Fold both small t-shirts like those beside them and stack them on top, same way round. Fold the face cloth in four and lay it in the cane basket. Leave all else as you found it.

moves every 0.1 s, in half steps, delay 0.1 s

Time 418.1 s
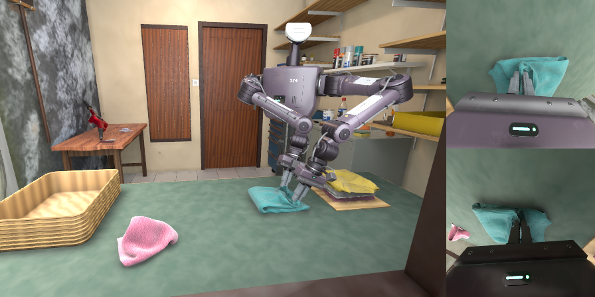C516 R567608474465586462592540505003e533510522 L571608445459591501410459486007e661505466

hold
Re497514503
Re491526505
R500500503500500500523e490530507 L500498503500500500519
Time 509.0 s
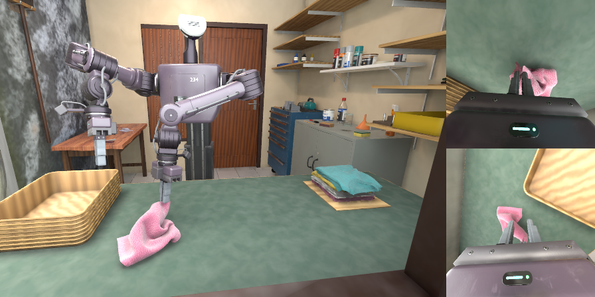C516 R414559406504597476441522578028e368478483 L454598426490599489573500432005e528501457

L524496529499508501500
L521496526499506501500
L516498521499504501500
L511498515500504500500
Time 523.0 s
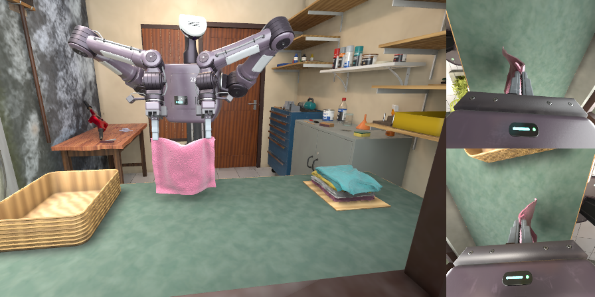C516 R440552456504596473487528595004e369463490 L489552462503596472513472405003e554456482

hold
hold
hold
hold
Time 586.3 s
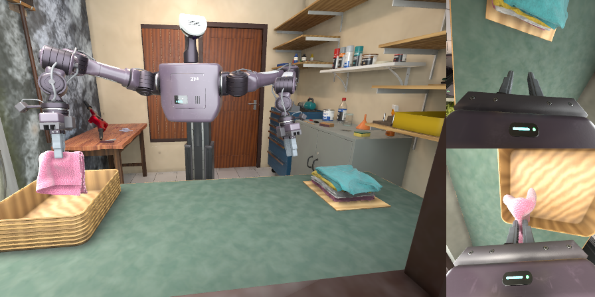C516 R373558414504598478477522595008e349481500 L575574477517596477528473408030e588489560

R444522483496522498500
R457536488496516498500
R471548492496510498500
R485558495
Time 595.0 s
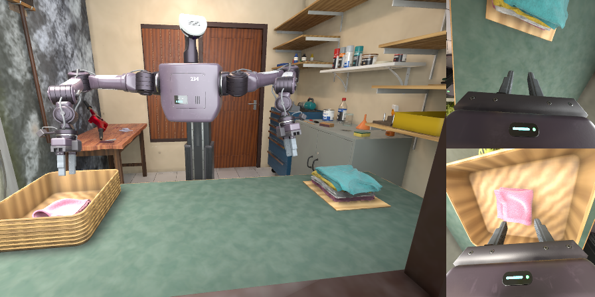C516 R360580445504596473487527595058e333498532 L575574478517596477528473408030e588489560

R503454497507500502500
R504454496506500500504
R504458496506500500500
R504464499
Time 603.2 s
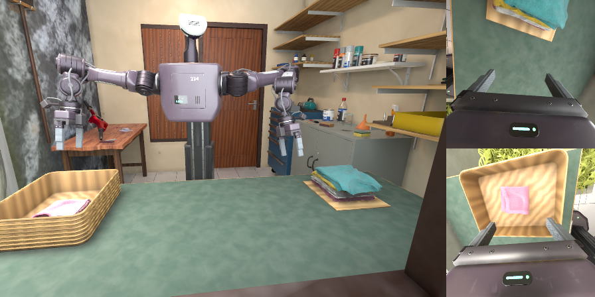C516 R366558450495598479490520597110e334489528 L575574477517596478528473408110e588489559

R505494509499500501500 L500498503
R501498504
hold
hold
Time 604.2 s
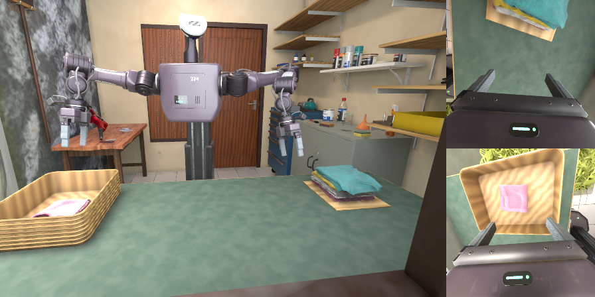C516 R367557452494597479490521597110e334488529 L575574477517596478528473408110e588489560

done
